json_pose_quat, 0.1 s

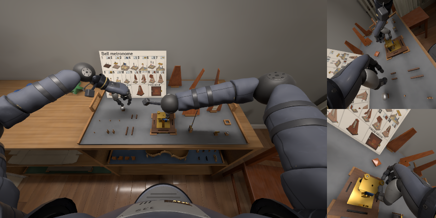R 522 -26 899, 0 0 -100, 99 -16 0, 9, tips 18 29 106, 18 64 108, 6 43 73, -9 39 63, -21 40 58. L 533 203 967, 0 0 -100, -26 96 0, 7, tips 15 -31 124, 15 -63 125, 6 -44 74, -10 -40 66, -21 -39 60. Base. Head 0 50. Camera 127 1 1409, 64 0 -77, 0 -100 0
{"right": {"position": [0.522, -0.026, 0.899], "rotation": [0.000, 0.761, 0.648, -0.002], "gripper": 0.009, "thumb": [0.018, 0.029, 0.106], "index": [0.018, 0.064, 0.108], "middle": [0.006, 0.043, 0.073], "ring": [-0.009, 0.039, 0.063], "little": [-0.021, 0.040, 0.058]}, "left": {"position": [0.533, 0.203, 0.967], "rotation": [0.001, -0.133, 0.991, 0.000], "gripper": 0.007, "thumb": [0.015, -0.031, 0.124], "index": [0.015, -0.063, 0.125], "middle": [0.006, -0.044, 0.074], "ring": [-0.010, -0.040, 0.066], "little": [-0.021, -0.039, 0.060]}, "base": [0.000, 0.000, 0.000], "head": [0.002, 0.873]}

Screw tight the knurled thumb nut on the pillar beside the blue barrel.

{"right": {"position": [0.523, -0.026, 0.899], "rotation": [0.001, 0.600, 0.800, -0.002], "gripper": 0.010, "middle": [0.006, 0.043, 0.074], "ring": [-0.009, 0.039, 0.065], "little": [-0.021, 0.040, 0.059]}, "left": {"thumb": [0.015, -0.032, 0.124], "index": [0.016, -0.063, 0.126], "little": [-0.021, -0.039, 0.059]}, "head": [0.004, 0.872]}
